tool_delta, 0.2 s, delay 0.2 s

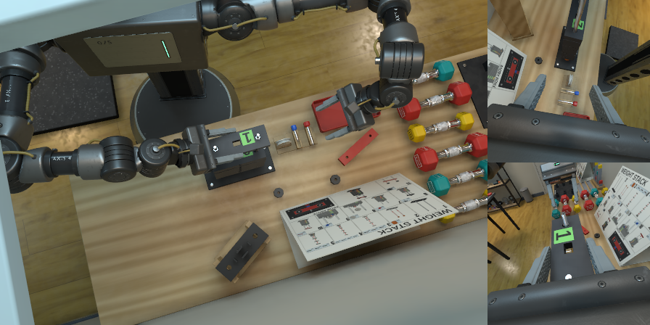R -20 973 229, 88 41 26, 28 0 -96, 56. L 224 1024 301, -62 77 -18, -28 0 96, 72. Base. Camera 1311, 0 98 18, 100 0 0

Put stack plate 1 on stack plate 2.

R437498527500501500490 L500501500 B500500500
